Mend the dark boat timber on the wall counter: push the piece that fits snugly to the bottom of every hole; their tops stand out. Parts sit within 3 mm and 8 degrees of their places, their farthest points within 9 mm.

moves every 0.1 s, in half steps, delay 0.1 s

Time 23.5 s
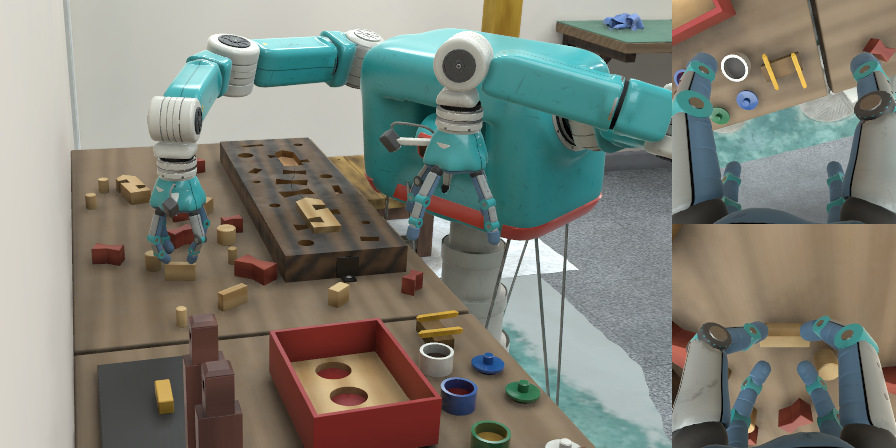C521 R438639572500600500426500567038t500474623i526500623m500525623r475500623e453577641 L537604528499600500433500574126t500573623i573500623m500427623r427500623e609568512

R502522498t500505500i495500500m500495500r505500500
R502510498t500505500i495500500m500495500r505500500
Rt500505500i495500500m500495500r505500500
Rt500505500i495500500m500495500r505500500
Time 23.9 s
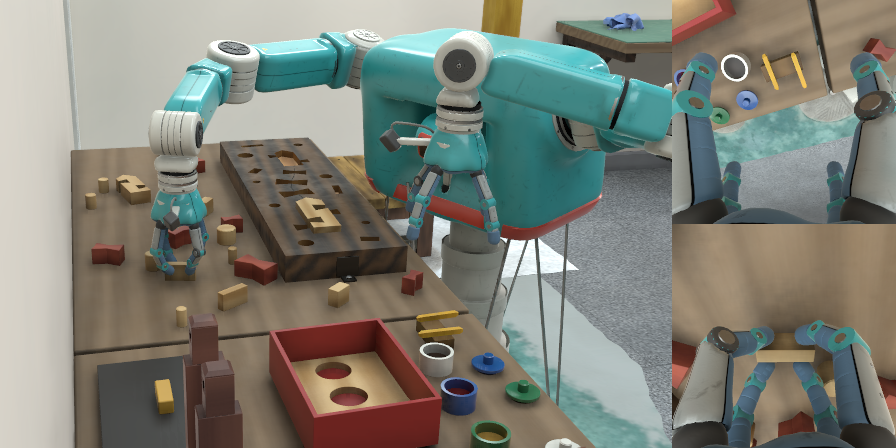C521 R438642572500600500426500567025t500481623i520500623m500520623r480500623e453579641 L537604528499600500433500574126t500573623i573500623m500427623r427500623e609568512

Rt500505500i495500500m500495500r505500500
Rt500505500i495500500m500495500r505500500
Rt500501499i499500499m500498499r502500499
Rt500513492i481500489m500480488r520500488
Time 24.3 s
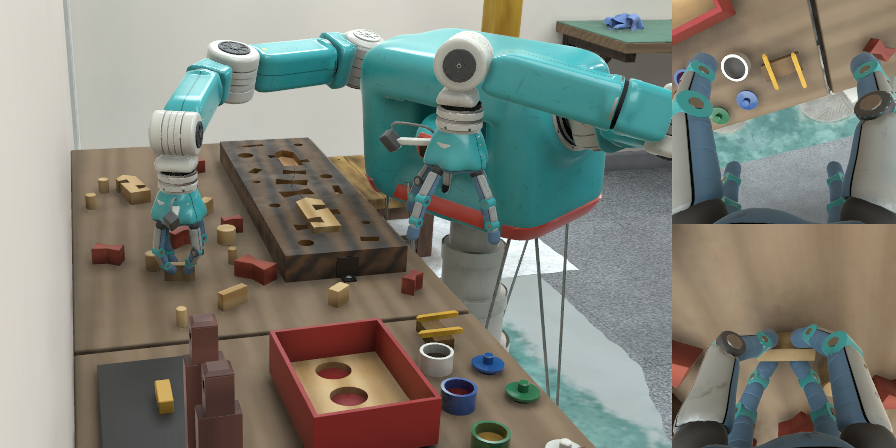C521 R438642572500600500426500567020t500484624i517500624m500517624r483500624e453579641 L537604528499600500433500574126t500573623i573500623m500427623r427500623e609568512

Rt500525482i466500474m500465473r535500473
Rt500531475i460500462m500459461r541500461
Ri461500463m500460462r540500462
R502498498t500529477
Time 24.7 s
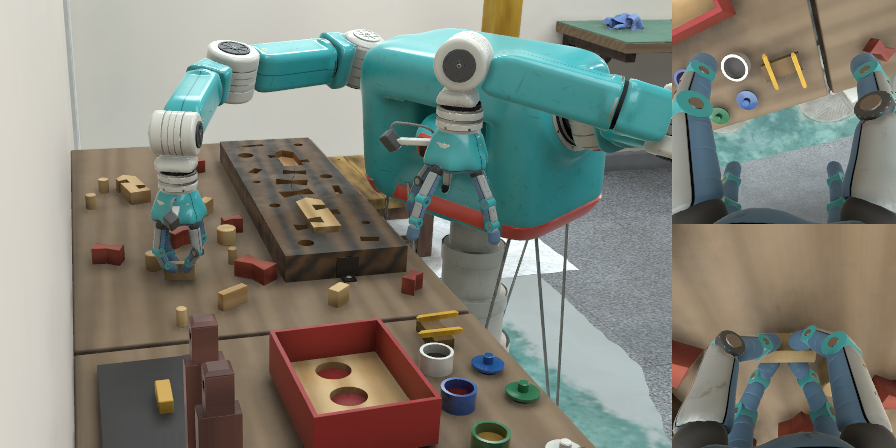C521 R438642572500600500426500567014t500487621i515500622m500514622r485500622e453579641 L537604528499600500433500574126t500573623i573500623m500427623r427500623e609568512

R502482498t500528478
R500462498
R500442498
R502428498
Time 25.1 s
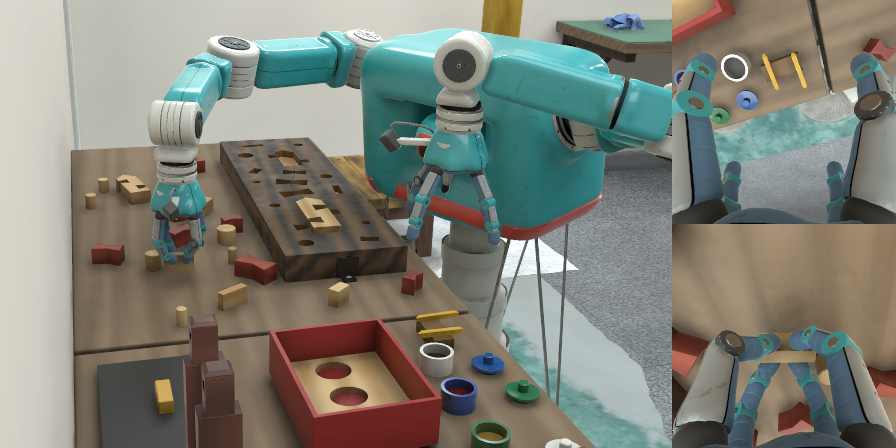C521 R438635572500600500426500567014t500487621i515500622m500514622r485500622e453575641 L537604528499600500433500574126t500573623i573500623m500427623r427500623e609568512

R502430500
R502440500
R502460498
R500474498
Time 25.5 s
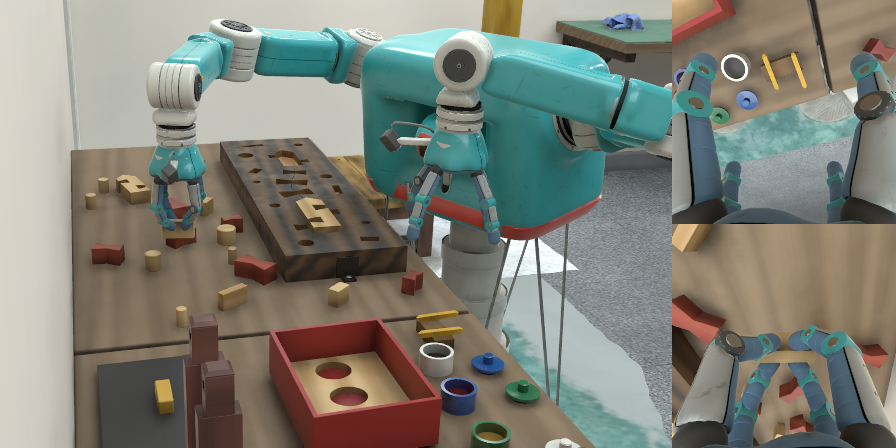C521 R438623573500600500426500567014t500487621i515500622m500514622r485500622e454569641 L537604528499600500433500574126t500573623i573500623m500427623r427500623e609568512

hold
R502496498
hold
hold
B499500495
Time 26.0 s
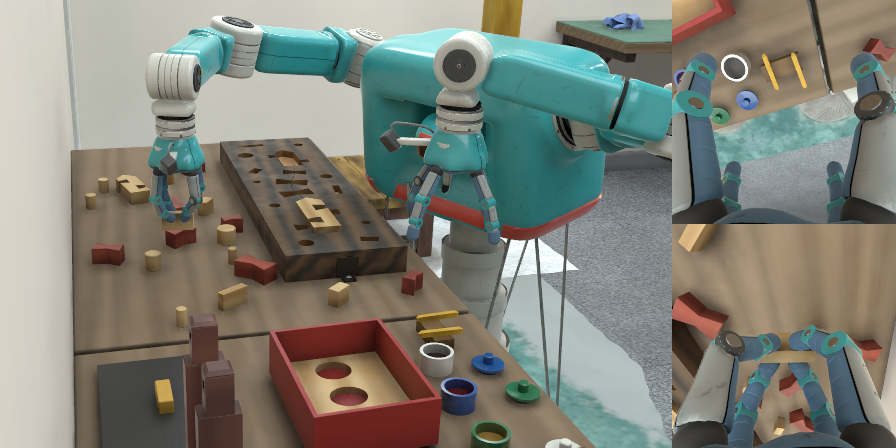C521 R438621572500600500426500567014t500487621i515500622m500514622r485500622e454568641 L537604528499600500433500574126t500573623i573500623m500427623r427500623e609568512

B497500481
R502500500 B495500463
R500500502500502500500 L502500502 B493499452
B493497452
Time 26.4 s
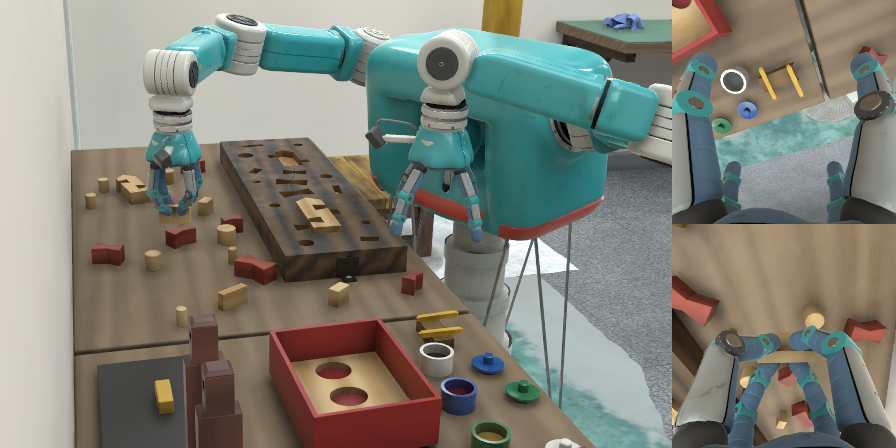C521 R434621585500600500432500574014t500487621i515500622m500514622r485500622e456568652 L529604532499600500440500580126t500573623i573500623m500427623r427500623e599568509

B495495461
B497494478
R502500496
L506500499
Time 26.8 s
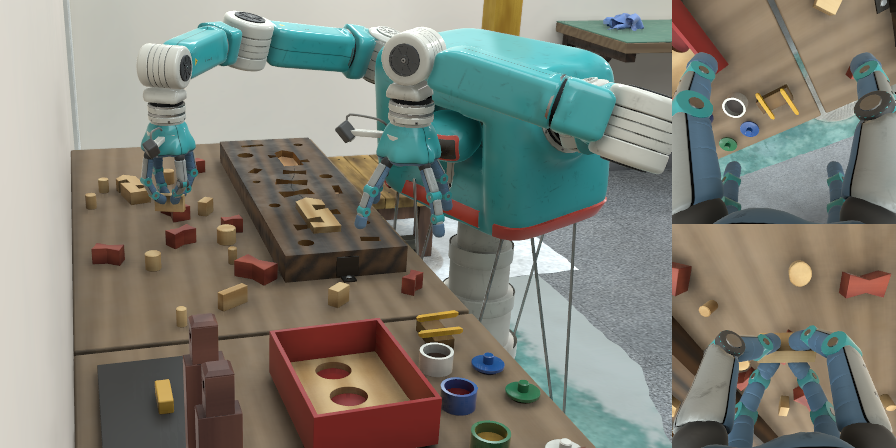C521 R431622594500600500438500578014t500487621i515500622m500514622r485500622e458568660 L522604534500600500446500584126t500573623i573500623m500427623r427500623e590568507

L506500499
hold
R500500496
hold
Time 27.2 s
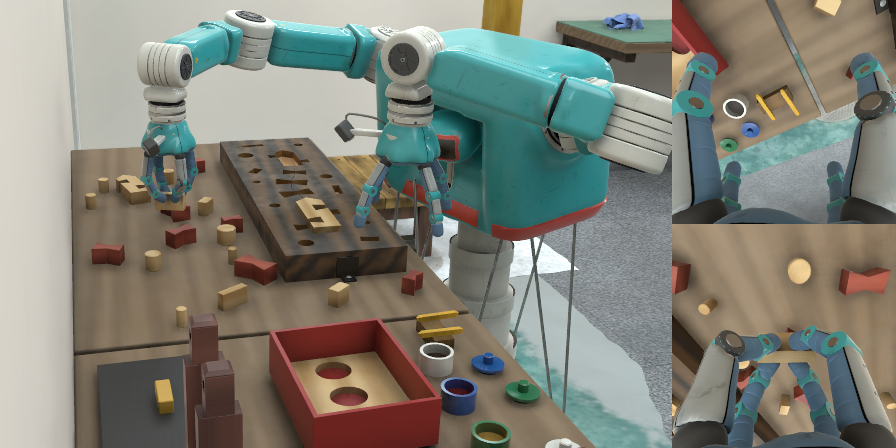C521 R431621594500600500438500579014t500487621i515500622m500514622r485500622e457568660 L522604534499600500446500584126t500573623i573500623m500427623r427500623e590568507

hold
hold
R504500518500498500500 B500500500
R510500543500496500500
